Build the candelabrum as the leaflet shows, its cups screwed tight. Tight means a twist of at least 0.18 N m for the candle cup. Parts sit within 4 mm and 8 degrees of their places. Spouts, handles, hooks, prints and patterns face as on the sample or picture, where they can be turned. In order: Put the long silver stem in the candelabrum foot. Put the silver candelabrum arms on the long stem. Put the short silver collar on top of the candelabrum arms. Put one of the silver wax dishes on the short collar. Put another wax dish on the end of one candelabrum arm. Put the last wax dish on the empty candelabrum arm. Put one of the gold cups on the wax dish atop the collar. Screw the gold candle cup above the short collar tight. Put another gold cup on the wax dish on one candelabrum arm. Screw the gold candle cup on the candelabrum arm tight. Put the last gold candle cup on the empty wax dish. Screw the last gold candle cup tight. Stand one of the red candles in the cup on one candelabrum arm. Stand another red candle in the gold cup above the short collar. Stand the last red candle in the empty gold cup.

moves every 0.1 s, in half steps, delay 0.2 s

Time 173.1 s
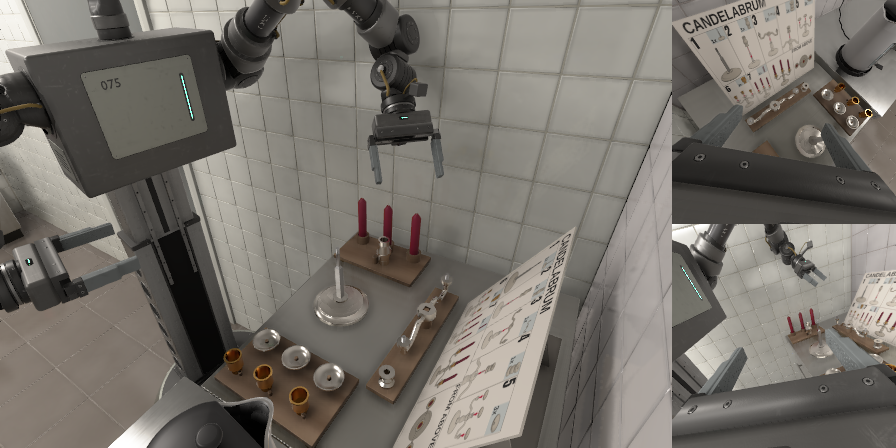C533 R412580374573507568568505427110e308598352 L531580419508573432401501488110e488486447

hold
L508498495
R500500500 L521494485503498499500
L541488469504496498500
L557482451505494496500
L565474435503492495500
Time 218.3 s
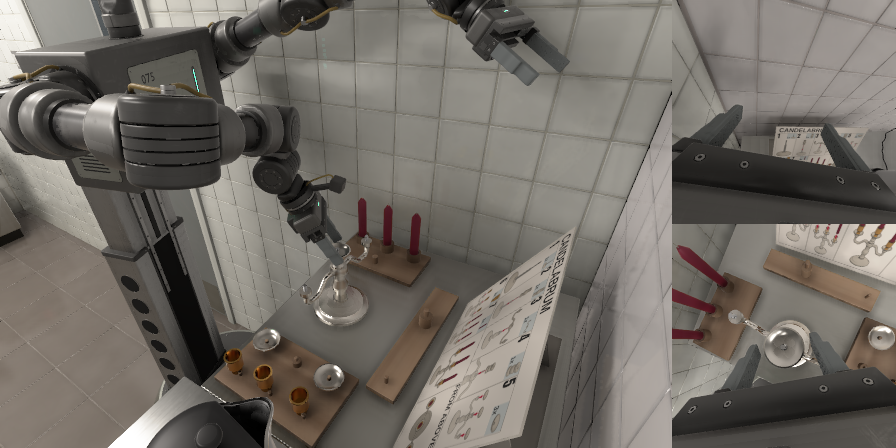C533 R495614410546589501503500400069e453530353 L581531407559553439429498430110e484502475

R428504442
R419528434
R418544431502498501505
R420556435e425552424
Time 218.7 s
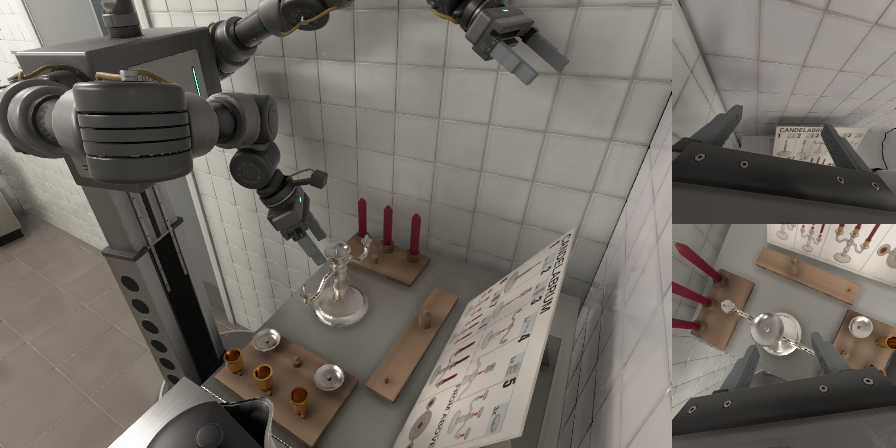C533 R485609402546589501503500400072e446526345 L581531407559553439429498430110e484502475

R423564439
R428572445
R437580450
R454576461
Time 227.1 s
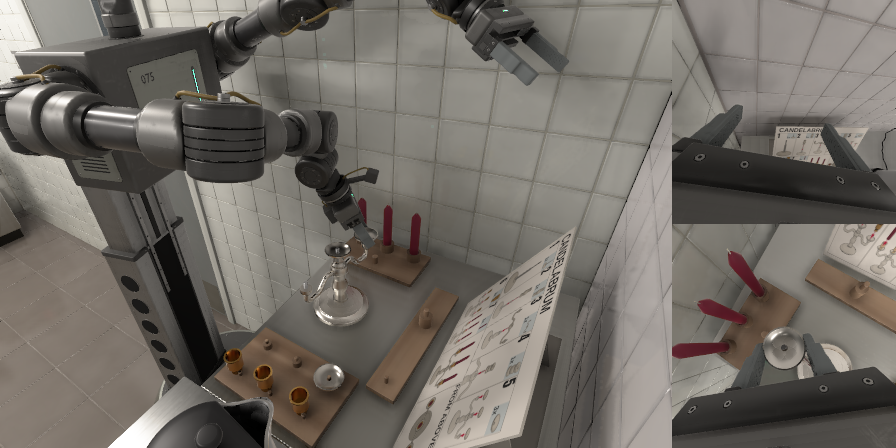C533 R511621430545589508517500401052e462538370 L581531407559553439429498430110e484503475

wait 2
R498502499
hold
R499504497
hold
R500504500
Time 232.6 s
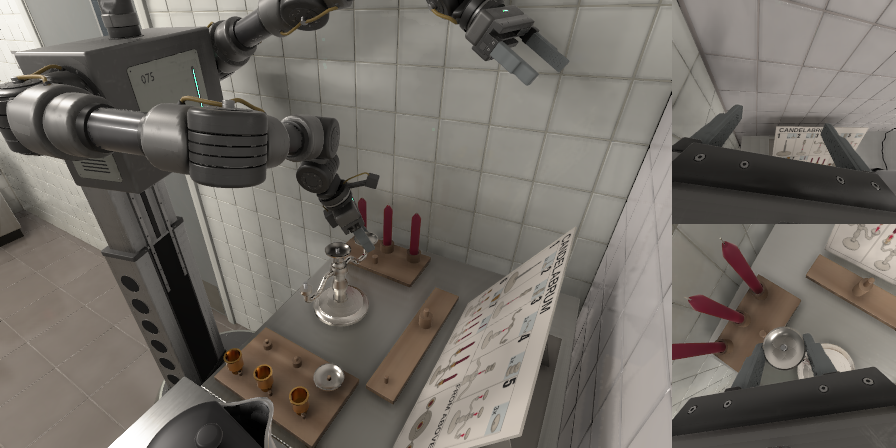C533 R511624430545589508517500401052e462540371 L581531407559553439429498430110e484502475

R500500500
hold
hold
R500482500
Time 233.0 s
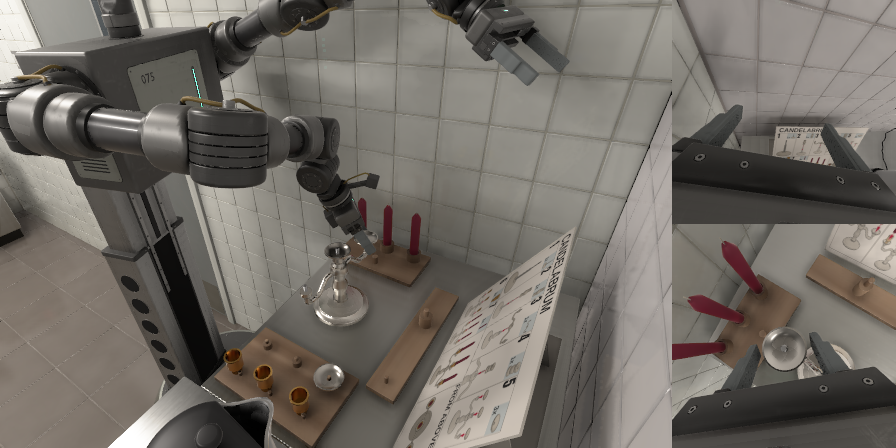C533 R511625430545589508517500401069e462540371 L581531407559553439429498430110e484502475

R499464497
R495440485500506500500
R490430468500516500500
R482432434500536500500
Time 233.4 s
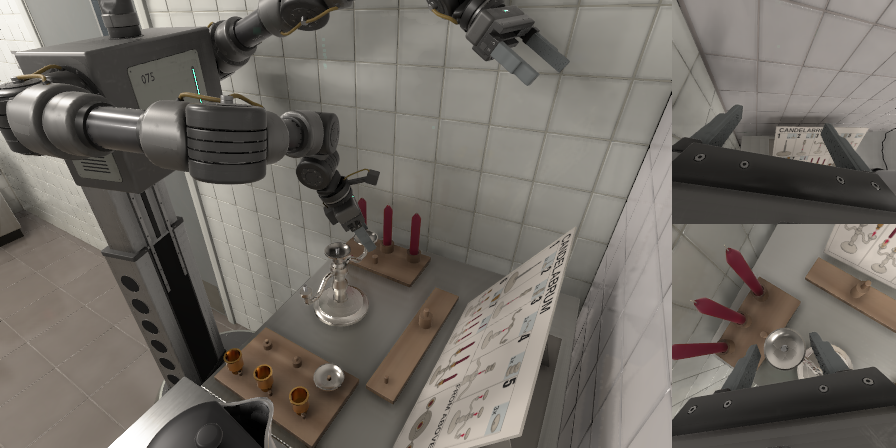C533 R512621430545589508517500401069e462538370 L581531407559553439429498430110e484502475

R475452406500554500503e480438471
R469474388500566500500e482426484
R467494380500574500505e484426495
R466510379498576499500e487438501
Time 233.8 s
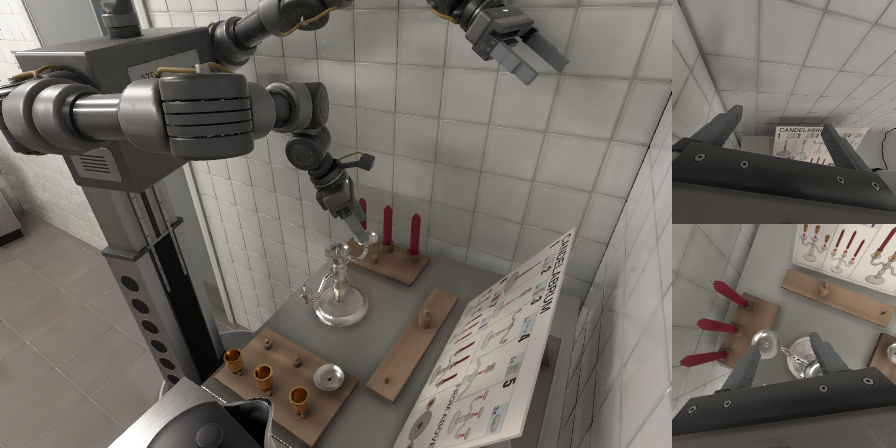C533 R508609418546589498494500400069e459527365 L581531407559553439429498430110e484503475

R464520378498578499500e490468496
R463530382499576502500e494490494
R462540384499578502504e496504491
R464550389498576499500e499522487
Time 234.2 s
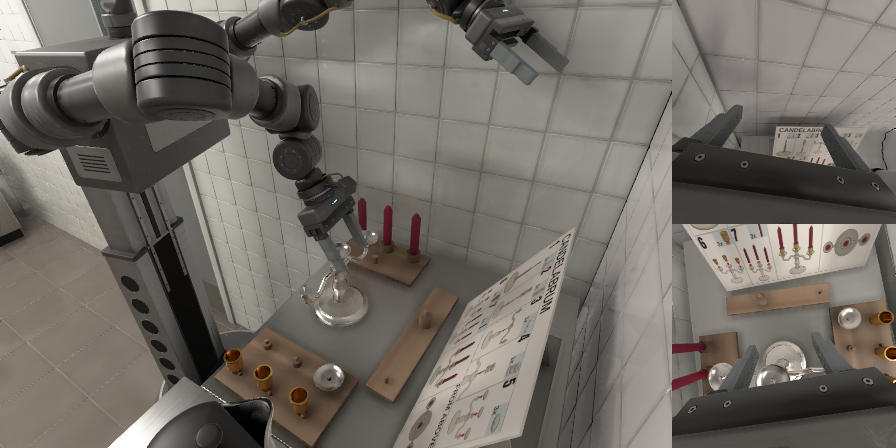C533 R501609393539588475445501417074e456515364 L581531407559553439429498430110e484502475

R464558397498576499500
R467568406498570499500
R470578420499558502500
R476580440499538502500
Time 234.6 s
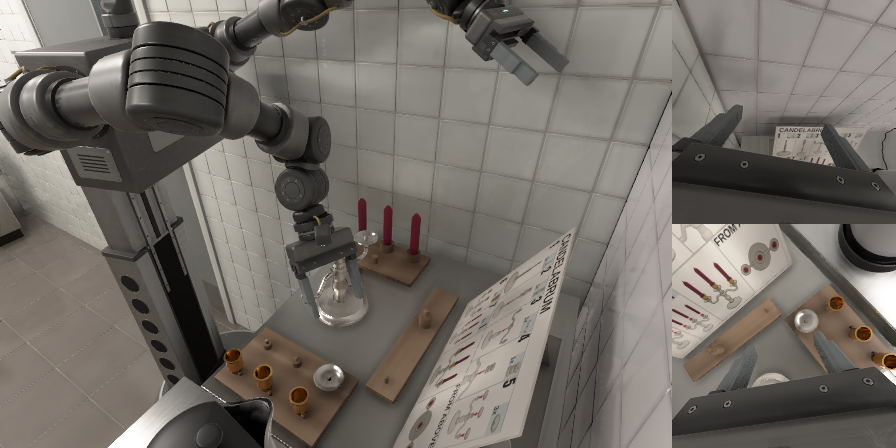C533 R494619370520588458409500458078e456519361 L581531407559553439429498430110e484502475

R485572460500520500500
R495552482498508499500
R497532493
R499514502
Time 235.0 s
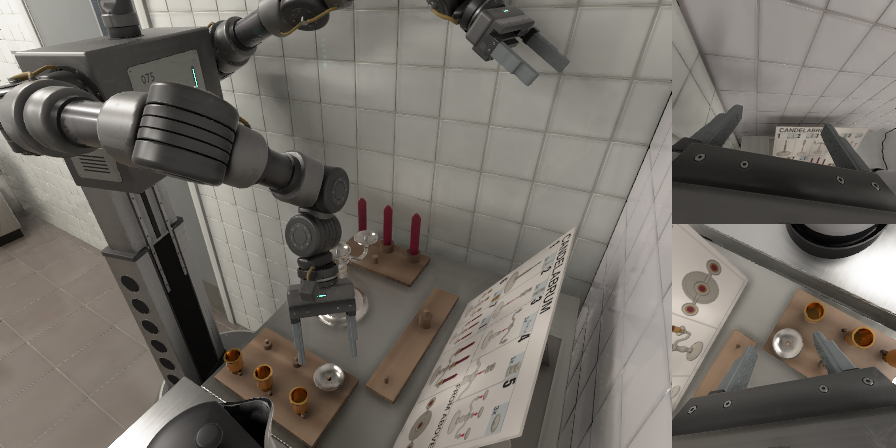C533 R489635357506588454401500487078e455533357 L581531407559553439429498430110e484502475

hold
hold
hold
R502510501
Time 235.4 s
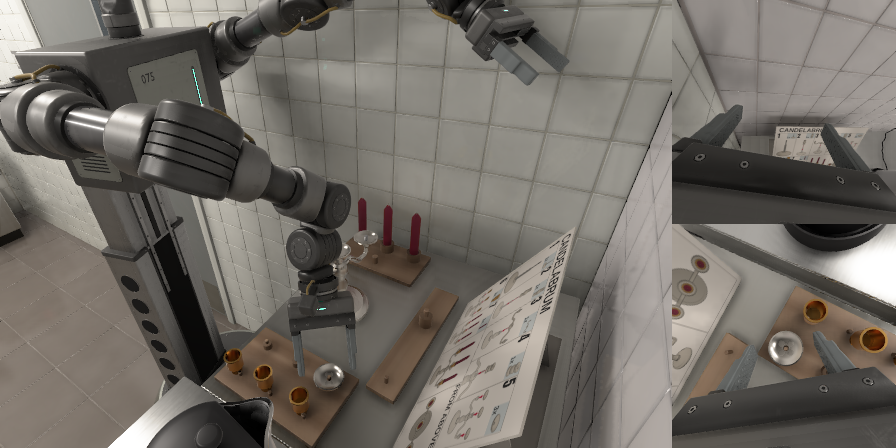C533 R489639356506588453401500488078e456536357 L581531407559553439429498430110e484502475

R501522503
R501534503
R499538502
R499532502
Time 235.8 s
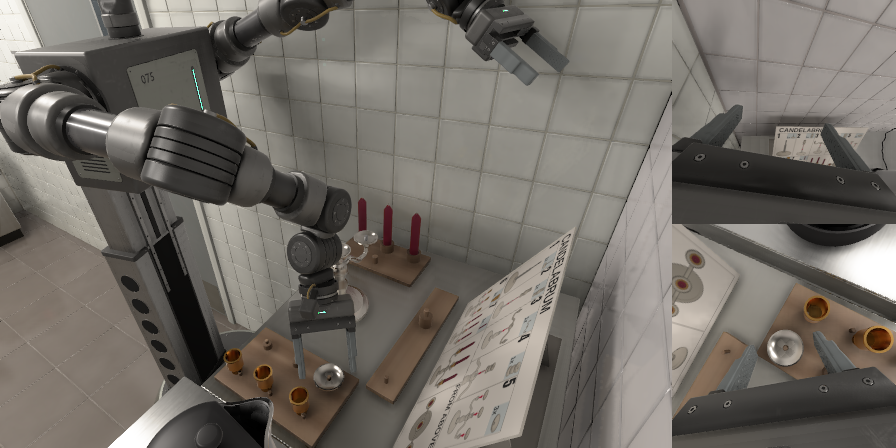C533 R489642357506588453401500488078e456538358 L581531407559553439429498430110e484502475

R500520500e501510503
Re502498504
hold
hold
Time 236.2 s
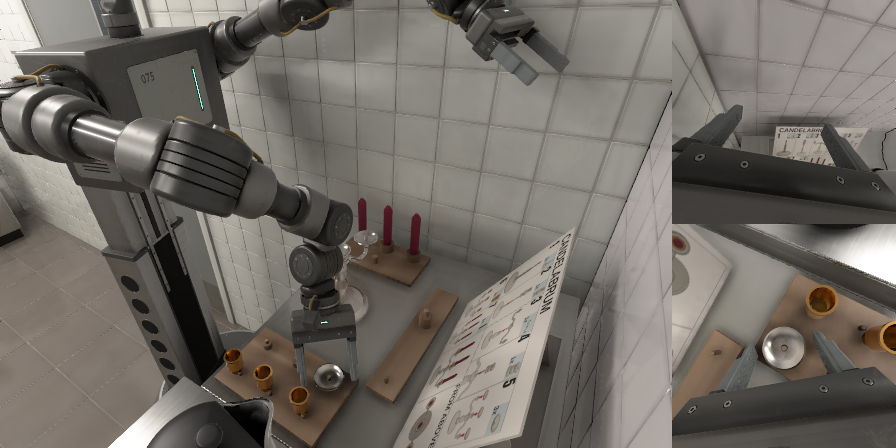C533 R489648357506588453401500488078e457543359 L581531407559553439429498430110e484502475

R500500500500500500471
hold
hold
hold
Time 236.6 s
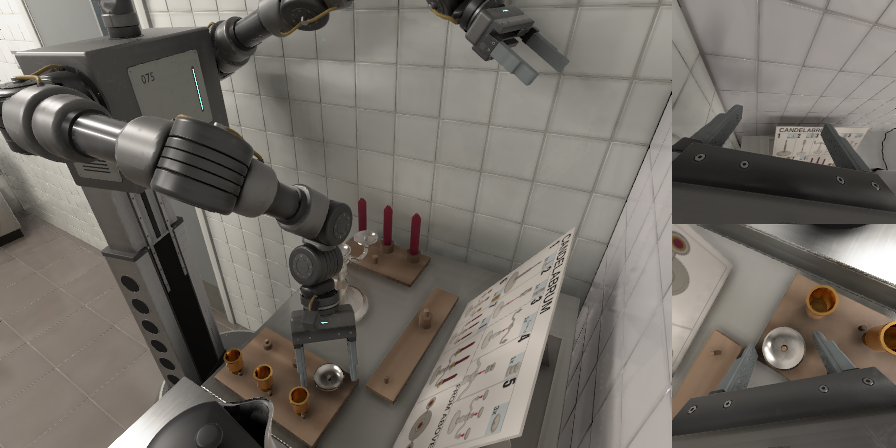C533 R489648357506588453401500488078e457542360 L581531407559553439429498430110e484503475

hold
hold
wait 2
R499482502
R499464502500498500500
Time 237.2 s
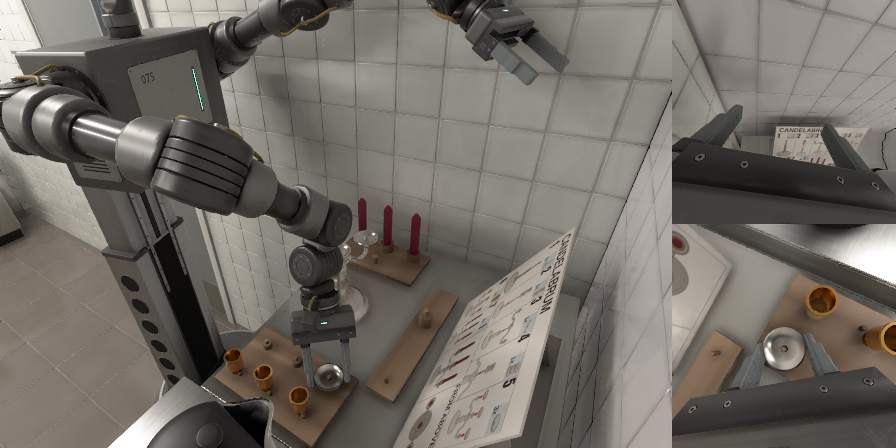C533 R489648357506588453401500488054e457543360 L581531407559553439429498430110e484503475

R497436508500484500500
R494416513500466500500
R488404526500442500500
R480406539500422500500e460410458
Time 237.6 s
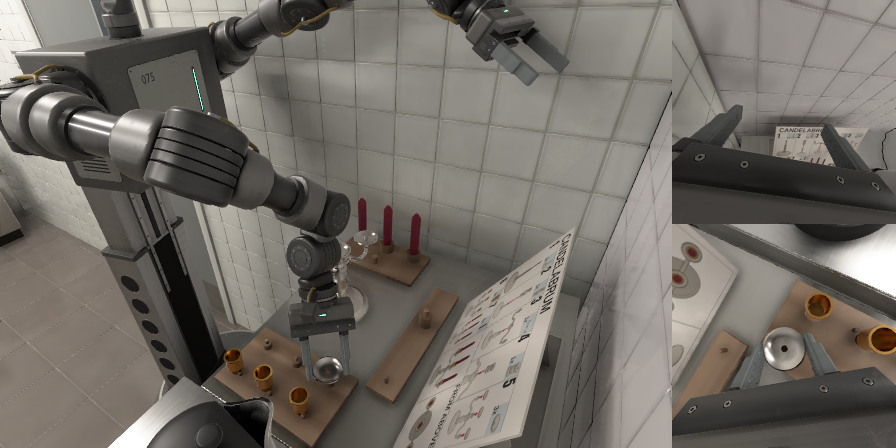C533 R489641357508588453401500484054e456537358 L581531407559553439429498430110e484503475

R471412553502410501500
R463420562502410501500e440448441
R459430571500408500500e439472440
R454440577500410500500
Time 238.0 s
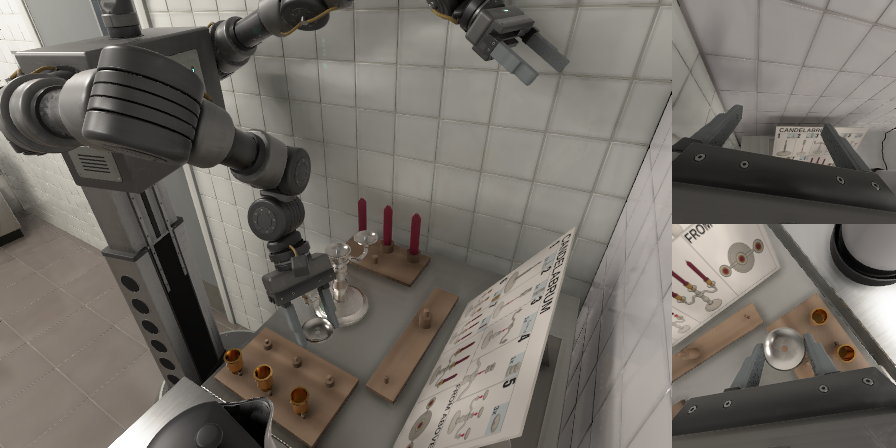C533 R485622365529588463422500438054e448520349 L581531407559553439429498430110e484502475

R450460582500416500500
R448478583500424500500
R457508568502448501500
R468528546502472501500
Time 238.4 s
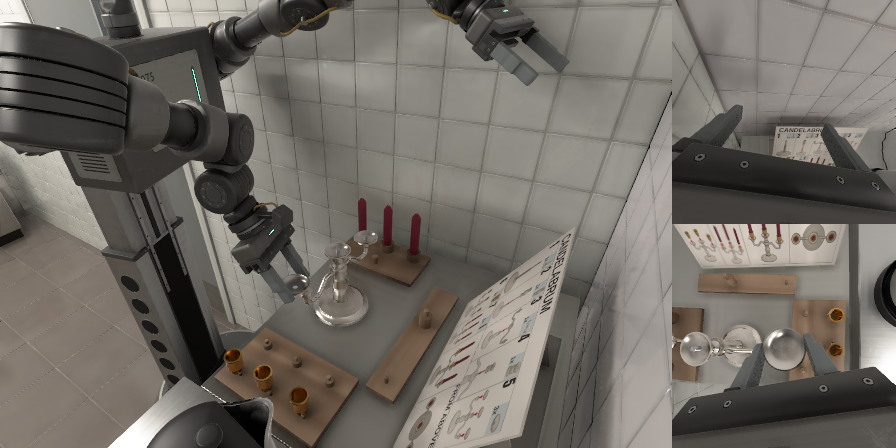C533 R477611378545588484467500406054e437514338 L581531407559553439429498430110e484503475

R484534525
R494526510500496500500
R499514502
hold
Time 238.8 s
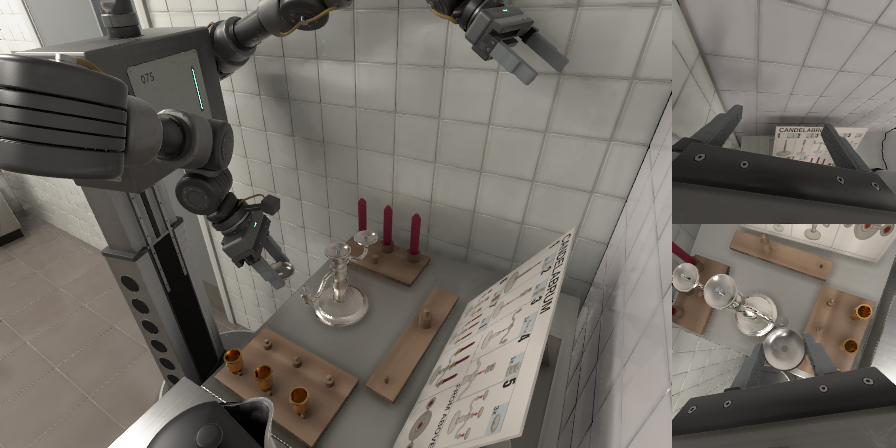C533 R469613390547588499499500400054e438520337 L581531407559553439429498430110e484502475

hold
hold
hold
R514502500
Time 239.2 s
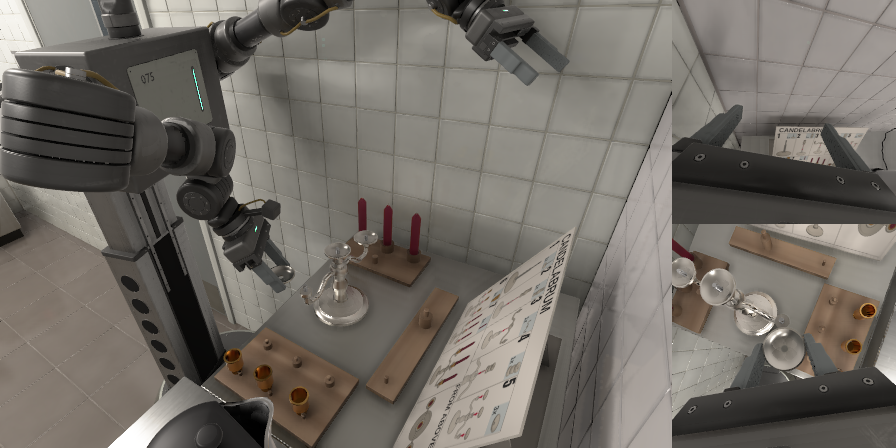C533 R469615390548588500499500400054e438522337 L581531407559553439429498430110e484502475

R529506499e502500501
R544510497e503506502
R549510498e501514498
R536510499e501516498
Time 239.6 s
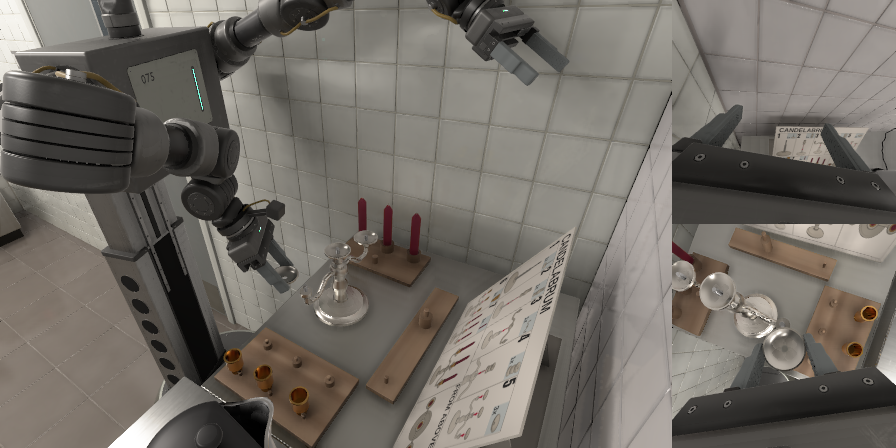C533 R471616390547588500499500400054e438523337 L581531407559553439429498430110e484502475

R522508499500500500500
hold
R502502501
R500500500
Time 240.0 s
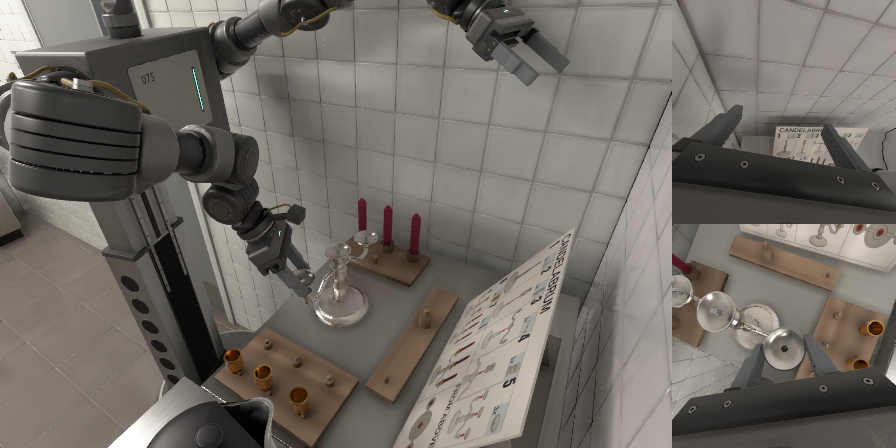C533 R479618390547588500499500400054e438525337 L581531407559553439429498430110e484503475

hold
hold
R500502500
R500504500
R500508500
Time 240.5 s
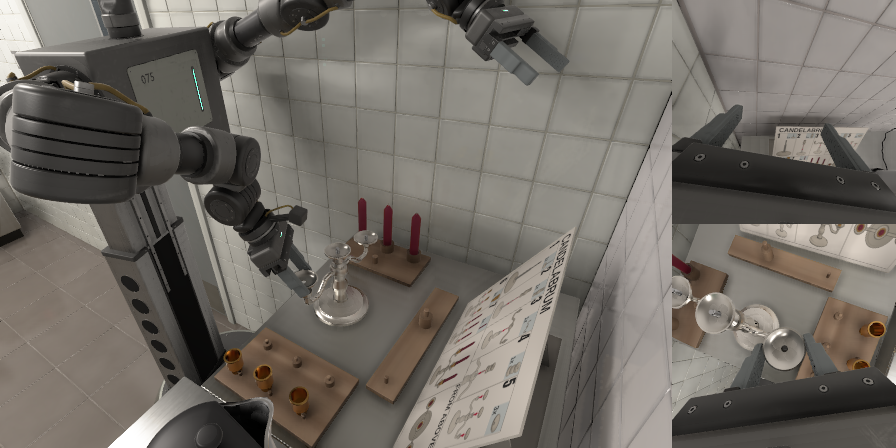C533 R479618390547588500499500400054e438525337 L581531407559553439429498430110e484503475

R500510500
R498510499
R498510499
R500510500
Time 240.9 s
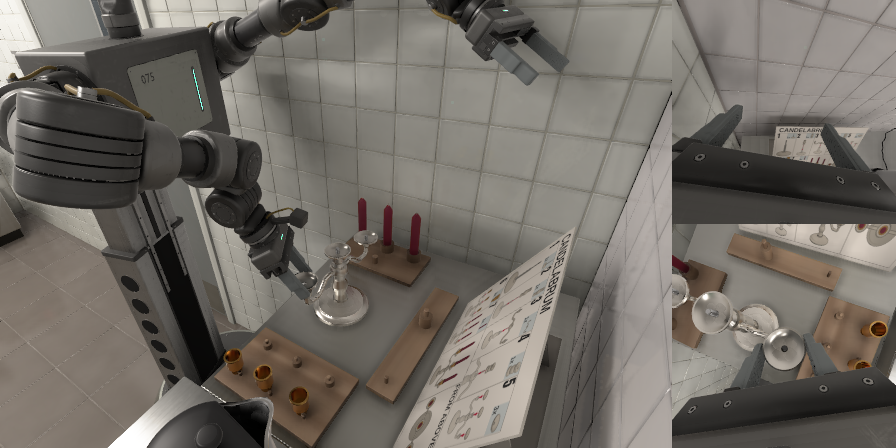C533 R480620390547588500499500400054e439527337 L581531407559553439429498430110e484503475

R500510500
R500494500
hold
hold
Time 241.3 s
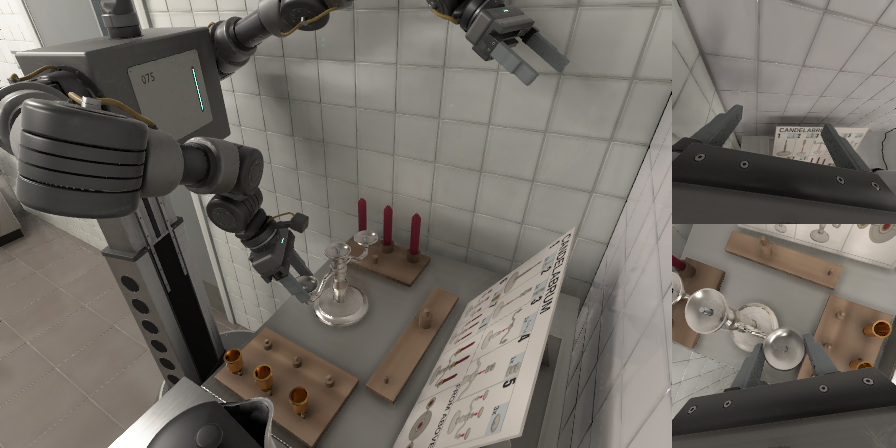C533 R480622390547588500499500400054e438529337 L581531407559553439429498430110e484503475

R497500501
hold
hold
hold
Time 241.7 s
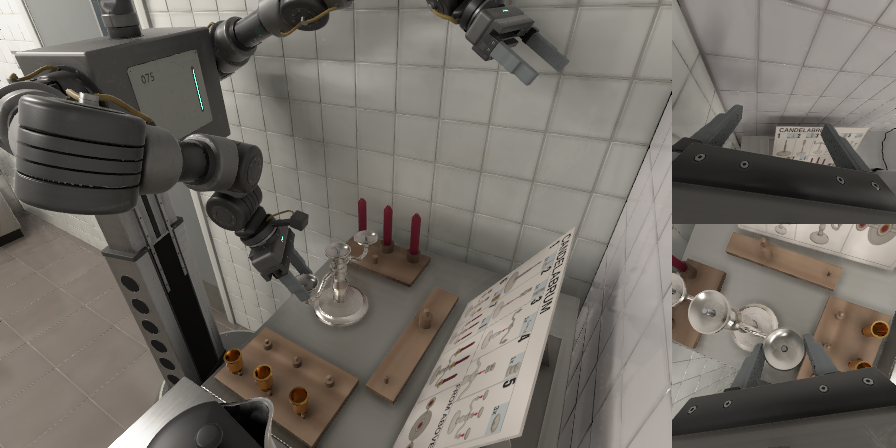C533 R480620390547588500499500400054e438528337 L581531407559553439429498430110e484503475

R500502500
R500506500
R500508500
R498508499
R498508499
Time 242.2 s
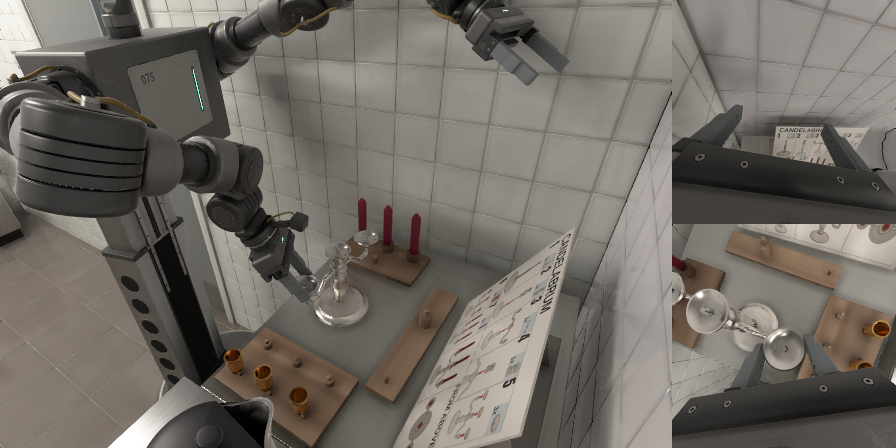C533 R480621390547588500499500400054e438528337 L581531407559553439429498430110e484503475

R498508499
R497508501
R499510502
R500508500
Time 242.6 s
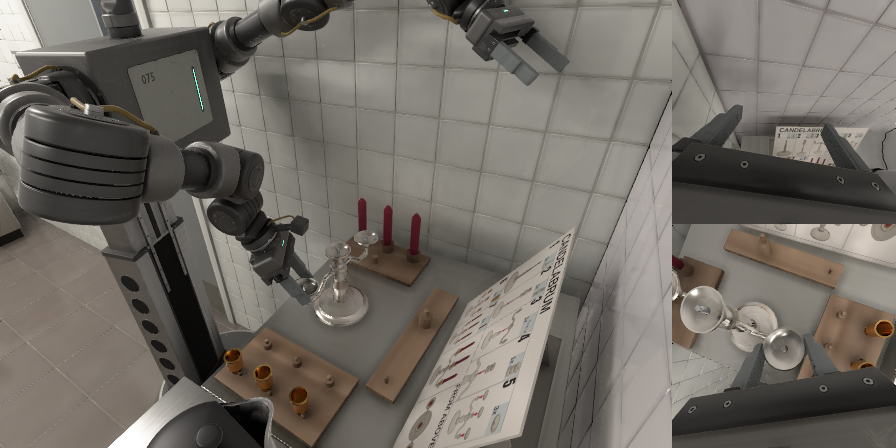C533 R480623390547588500499500400054e438530336 L581531407559553439429498430110e484503475

hold
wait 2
R500500500500500500515
hold
hold
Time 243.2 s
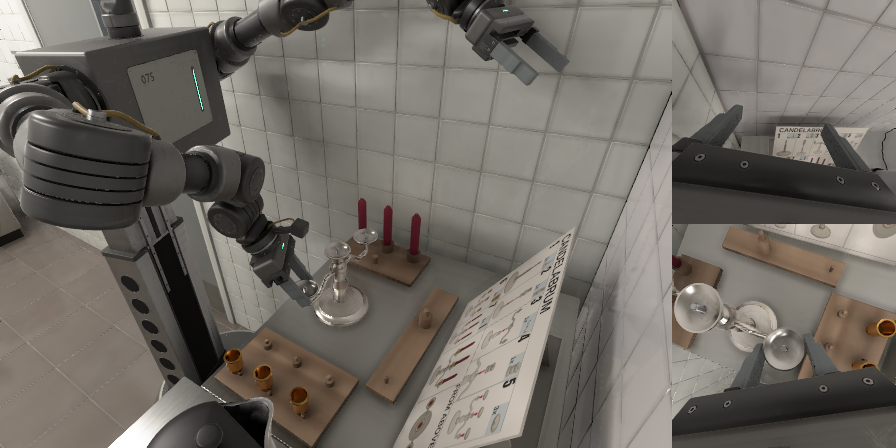C533 R479624390547588500499500400054e438531336 L581531407559553439429498430110e484503475

hold
hold
hold
hold
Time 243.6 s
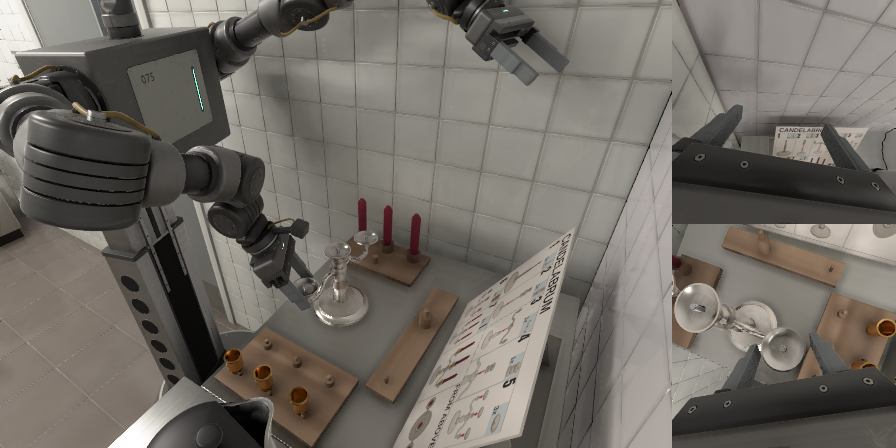C533 R479624390547588500499500400069e438531336 L581531407559553439429498430110e484503475

R500498500
R500484500
R496470500
R480462494501504503500
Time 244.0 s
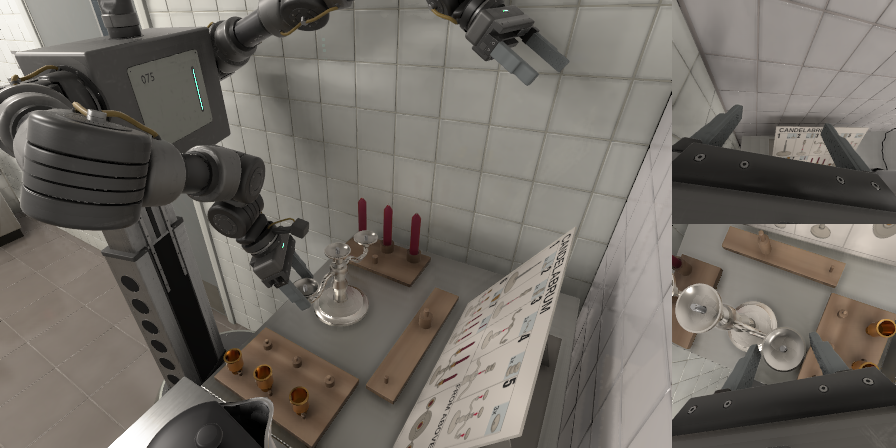C533 R480624390547588500499500400069e438531336 L581531407559553439429498430110e484503475

R460464484499508509496
R436478462502520520500
R420494440504532531493e465460480
R421514419507540538500e447478464
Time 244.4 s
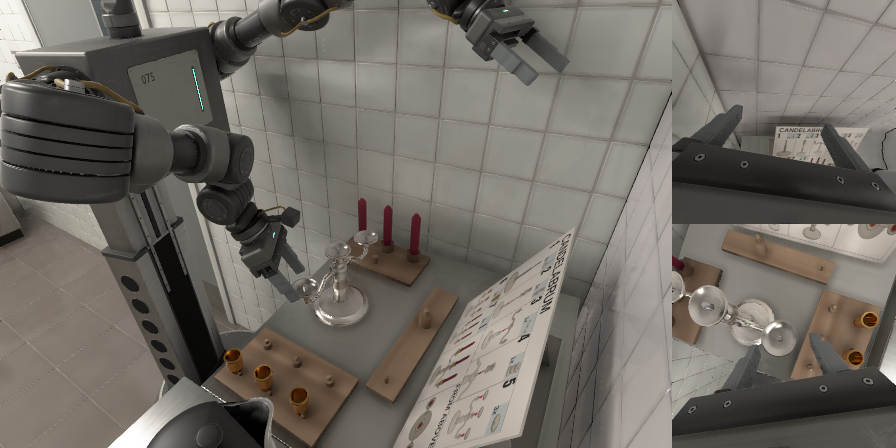C533 R474617387544590498495500400066e437525336 L581531407559553439429498430110e484503475

R437528405509542541496
R463546401512542541500
R485558408512540536500e452552460
R499562431512530526500
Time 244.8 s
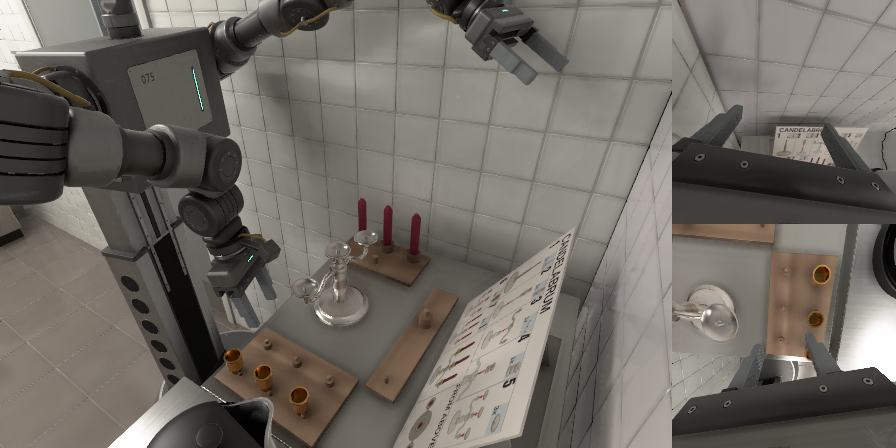C533 R460620371518598494468500405058e427520329 L581531407559553439429498430110e484503475

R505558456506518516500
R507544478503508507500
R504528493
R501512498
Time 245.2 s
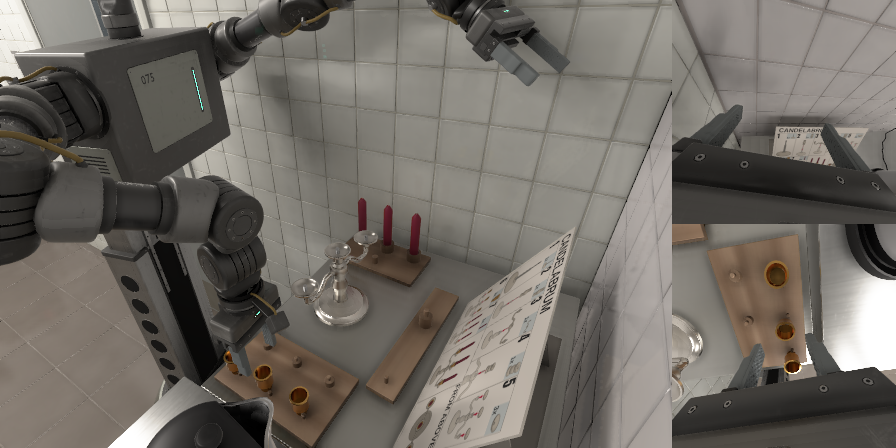C533 R460631358501600500451500413058e421530323 L581531407559553439429498430110e484503475

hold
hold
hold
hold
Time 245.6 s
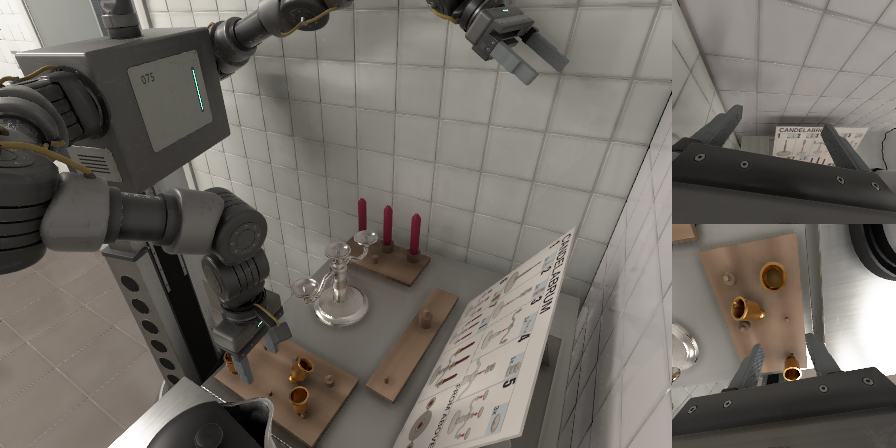C533 R460635357500600500450500413058e421533324 L581531407559553439429498430110e484503475

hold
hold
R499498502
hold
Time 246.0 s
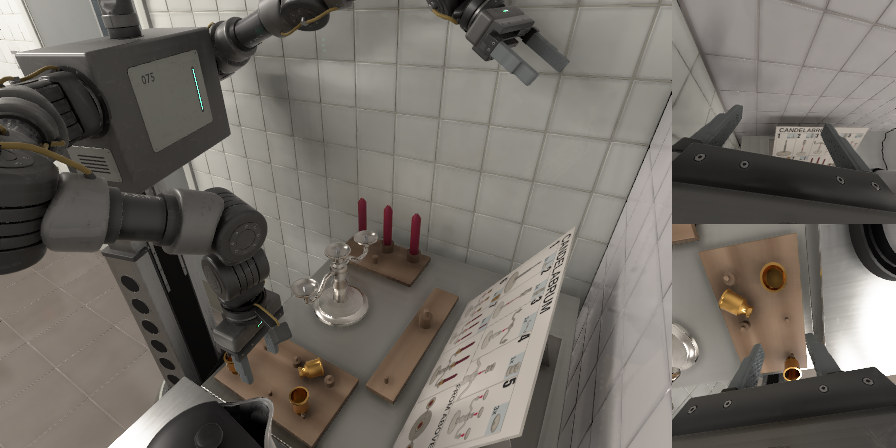C533 R460635357500600500450500413058e421533324 L581531407559553439429498430110e484503475

hold
hold
R505486503501496503500
R513472506503488507497
R535470513506470516500
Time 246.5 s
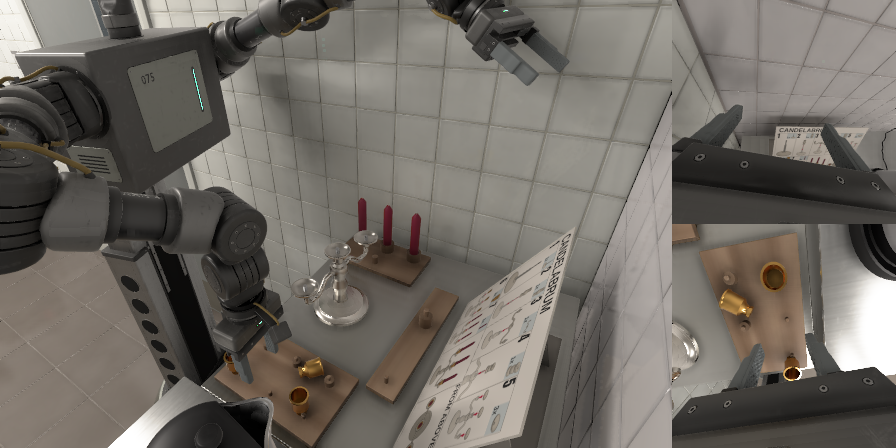C533 R460635357500600500450500413058e421533324 L581531407559553439429498430110e484503475

R555480518509452527500
R572500522510436537500
R574518521507430542500
R564534519504440535500
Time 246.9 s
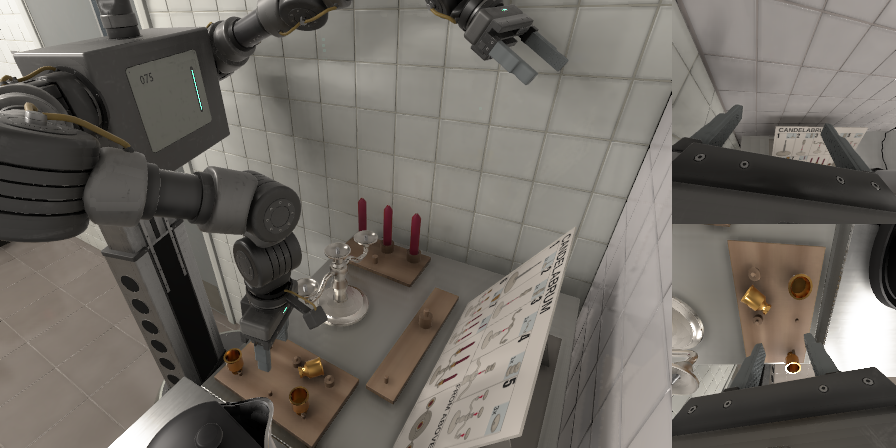C533 R468630360486599503474500403055e430529330 L580530407559553439429498430110e484503475

R545540514501456524500
R523534505499476513500
R507524500498490503500
R499512497
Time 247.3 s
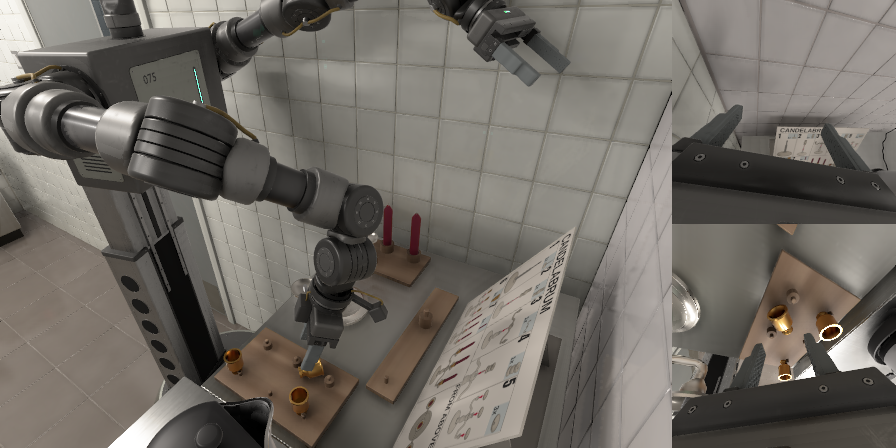C533 R480637364463593496512501401055e454535354 L582531408559553439429498430110e484503475

hold
hold
R502500501
hold
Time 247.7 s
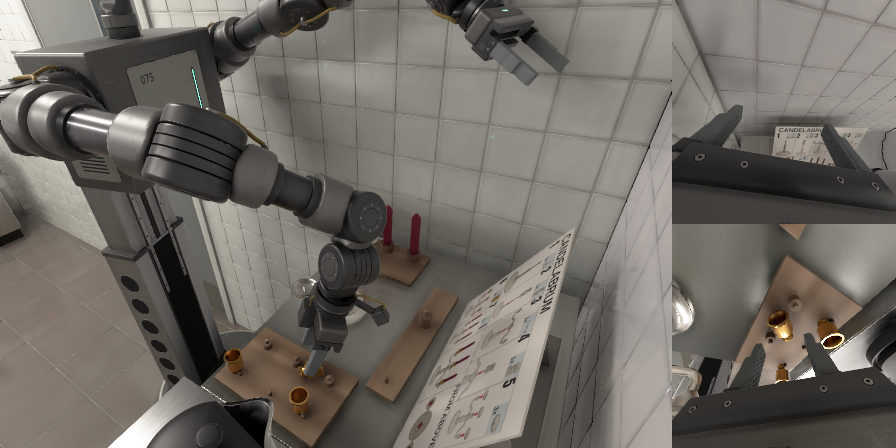C533 R480639363463593495514500401055e457538359 L581531407559553439429498430110e484503475

R498502499499500502500
R498506496498502506500
R498514496500504512500
R498518499499506516500
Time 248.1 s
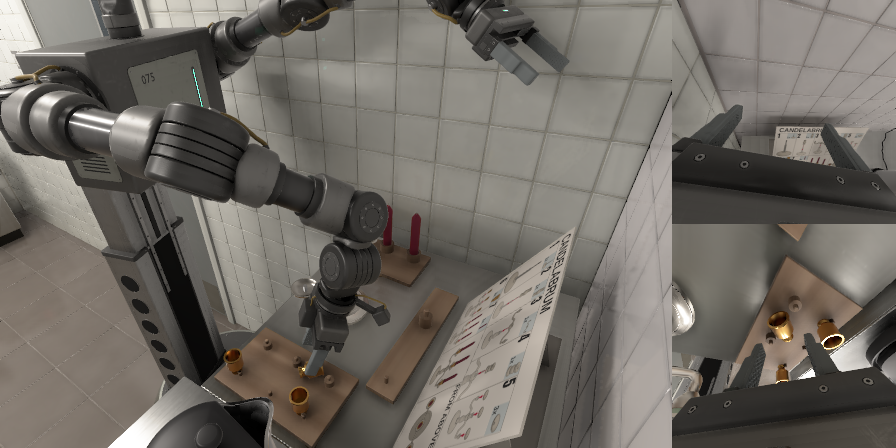C533 R480639363462592495514500401055e457538359 L581531407559553439429498430110e484503475

R499526502499506513500
R501538503
R498540499
R498530499499500502500
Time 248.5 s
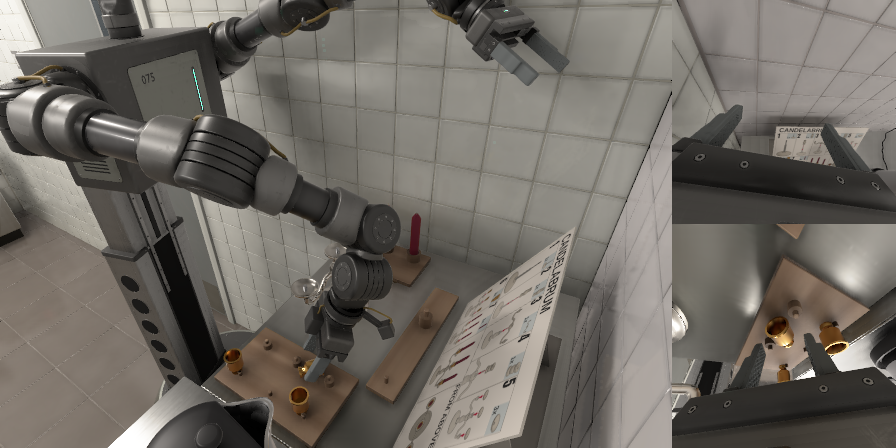C533 R480643363454589496510501401055e461544367 L581531407559553439429498430110e484503475

R499516497
hold
R500502500
R499500502500500500460
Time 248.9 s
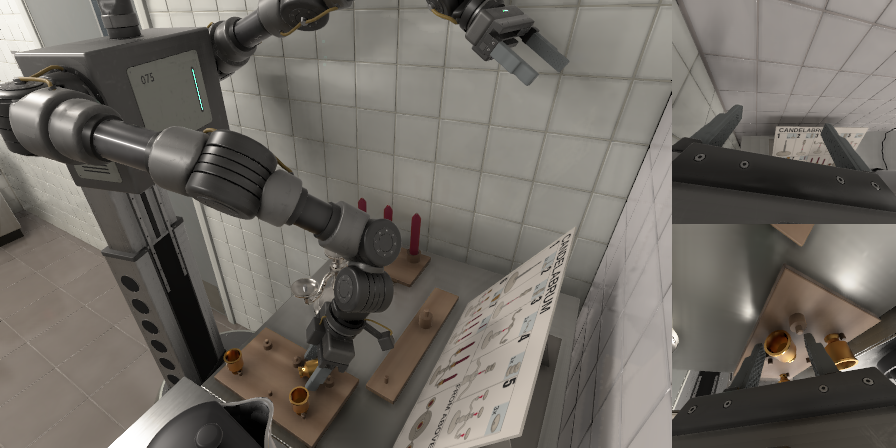C533 R480649363453588496510500400055e462551371 L581531407559553439429498430110e484503475

R499500502500500500460
R500500500501500498460
R500500500501500498460
R500498500500500500461
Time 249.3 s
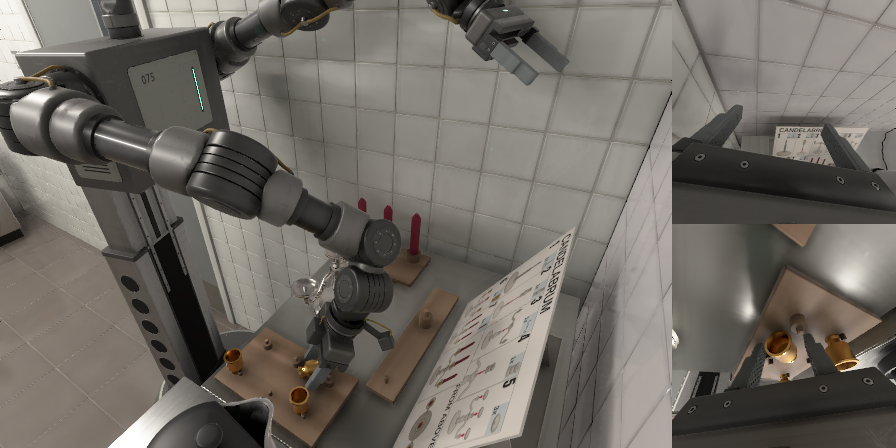C533 R480649363453588496510500400046e462551371 L581531407559553439429498430110e484503475

hold
hold
hold
hold
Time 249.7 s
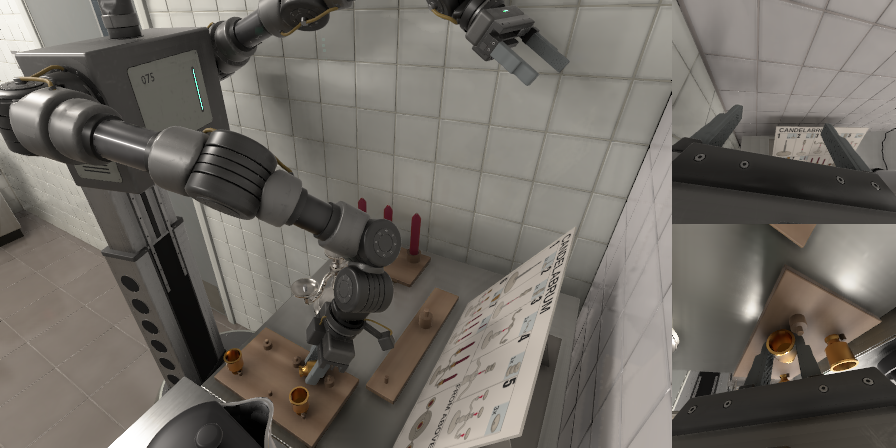C533 R480649363453588496510500400030e461551371 L581531407559553439429498430110e484503475

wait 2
R500484500
R502466501499500497500
R508442505499500490500
R518426513502500478500
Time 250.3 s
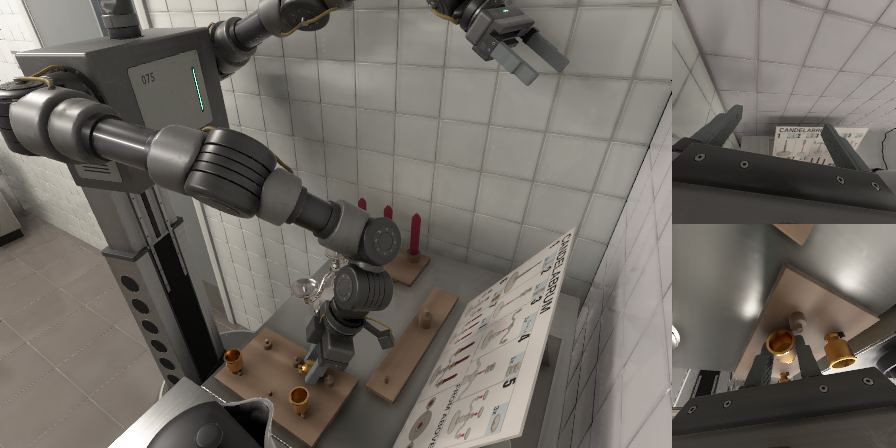C533 R480647363453588496510500400030e461550371 L581531407559553439429498430110e484503475

R533414526505502456500
R548410540507504433500
R557412555508504420500
R560414566508504413500
